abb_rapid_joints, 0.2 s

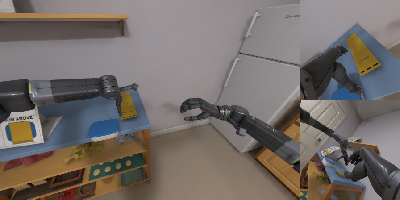R joints 69 49 -64 80 -10 61 87, 521 -118 989, 3 87 -50, 2 50 87, 35, tips 15 22 124, 20 72 125, 4 71 125, -13 72 121, -27 74 109. L joints 119 40 -114 97 64 -71 85, 605 226 951, 7 2 -100, -93 -37 -7, 96, tips 15 26 115, 21 -119 116, 4 -120 117, -12 -120 113, -28 -115 94. Torso joints 221. Base. Head 5 28. Camera 142 7 1325, 82 8 -57, 9 -100 -1
T_ROB_R: MoveAbsJ [69.0,49.2,-64.5,80.3,-10.3,61.0,87.1], vmax, fine, tool0;
T_ROB_R: g_MoveTo 34.7;
T_ROB_R: Set_thumb [15.3,21.9,124.2];
T_ROB_R: Set_index [20.5,71.8,125.2];
T_ROB_R: Set_middle [4.0,71.3,125.0];
T_ROB_R: Set_ring [-12.5,71.8,121.3];
T_ROB_R: Set_little [-27.4,73.8,109.1];
T_ROB_L: MoveAbsJ [118.9,40.2,-113.9,97.0,64.5,-70.8,84.6], vmax, fine, tool0;
T_ROB_L: g_MoveTo 96.0;
T_ROB_L: Set_thumb [15.3,26.0,115.4];
T_ROB_L: Set_index [21.0,-118.9,115.9];
T_ROB_L: Set_middle [4.0,-119.9,117.0];
T_ROB_L: Set_ring [-12.3,-120.5,113.0];
T_ROB_L: Set_little [-28.1,-115.3,94.0];
Set_torso [220.6];
Set_base [0.0,0.0,0.0];
Set_head [5.1,28.0];

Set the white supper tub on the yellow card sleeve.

T_ROB_R: MoveAbsJ [69.1,49.2,-64.5,80.3,-10.4,61.0,87.2], vmax, fine, tool0;
T_ROB_R: g_MoveTo 34.5;
T_ROB_R: Set_thumb [15.3,21.6,124.1];
T_ROB_R: Set_index [20.6,71.1,124.8];
T_ROB_R: Set_ring [-12.5,71.5,121.3];
T_ROB_R: Set_little [-27.5,74.0,109.1];
T_ROB_L: MoveAbsJ [121.5,48.8,-115.1,111.6,59.0,-74.0,89.4], vmax, fine, tool0;
T_ROB_L: Set_thumb [15.3,26.1,115.4];
T_ROB_L: Set_index [20.9,-118.9,115.8];
T_ROB_L: Set_middle [4.1,-120.0,116.9];
T_ROB_L: Set_ring [-12.3,-120.5,112.9];
T_ROB_L: Set_little [-28.4,-116.4,93.0];
Set_base [0.0,-0.2,0.0];
